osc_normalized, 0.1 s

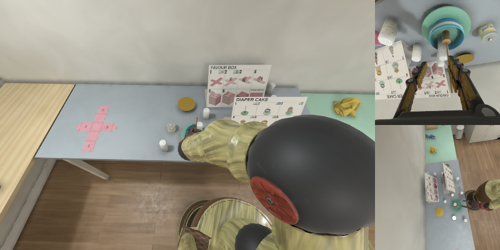R 433 284 1061, 68 0 -73, 0 100 0, 52. Base. Camera 38 219 1779, 50 17 -85, 33 -94 0

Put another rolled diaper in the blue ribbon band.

[0.012, -0.142, -0.022, 0.000, 0.004, 0.035, 0.06, 0.000, 0.000, 0.000]
